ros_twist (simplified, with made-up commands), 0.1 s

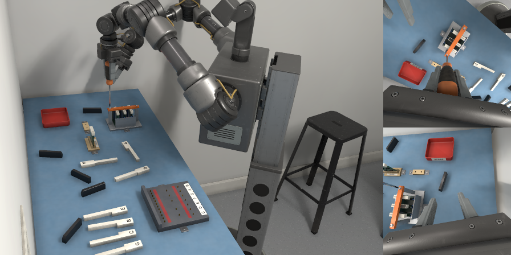R 639 -199 144, 36 46 -81, 78 -62 0, 48. L 565 -40 238, 0 0 -100, -83 56 0, 29. Base. Camera -78 1337 892, 17 -85 -50, -96 -25 9

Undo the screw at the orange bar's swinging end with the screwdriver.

right_twist: {linear: {x: 0.000, y: 0.000, z: 0.000}, angular: {x: 0.00, y: 0.00, z: 0.00}}
right_gripper: {position: 0.048}
left_twist: {linear: {x: 0.002, y: 0.007, z: -0.007}, angular: {x: -0.01, y: 0.00, z: -1.80}}
left_gripper: {position: 0.000}
cmd_vel: {linear: {x: 0.000, y: 0.000}, angular: {z: 0.00}}
